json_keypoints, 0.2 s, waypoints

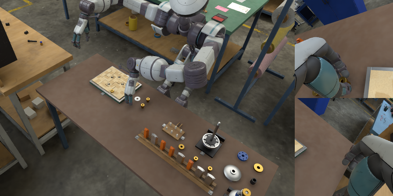R 579 -557 206, 0 0 -100, 99 17 0, 79, tips 21 8 153, 30 108 155, 6 107 155. L 654 -28 42, 0 0 -100, -82 -57 0, 14, tips 22 -40 153, 30 -73 154, 5 -76 155. Base. Camera 1453 704 1243, -55 -40 -73, -64 77 6
{"right": {"points": [579.3, -556.9, 325.9, 530.1, -565.1, 206.1, 627.7, -548.4, 205.8], "thumb": [21.0, 8.1, 153.1], "index": [29.9, 107.7, 154.7], "middle": [5.9, 107.4, 154.7]}, "left": {"points": [653.8, -27.3, 162.3, 639.7, -37.4, 42.4, 667.8, -17.7, 42.3], "thumb": [22.0, -39.9, 153.2], "index": [29.9, -73.0, 153.9], "middle": [5.3, -76.2, 154.8]}, "base": [0.0, 0.0, 0.000]}

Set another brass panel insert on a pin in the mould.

{"right": {"points": [578.9, -556.9, 326.1, 529.7, -565.1, 206.3, 627.5, -548.4, 206.0], "thumb": [20.9, 8.4, 153.1], "index": [29.9, 107.9, 154.7], "middle": [5.9, 107.6, 154.7]}, "left": {"points": [651.2, -35.5, 189.3, 642.8, -41.7, 69.4, 659.6, -29.8, 69.3], "thumb": [22.0, -45.2, 152.0], "index": [29.9, -69.9, 152.9], "middle": [6.3, -71.2, 152.8]}, "base": [-0.1, 0.1, 0.000]}
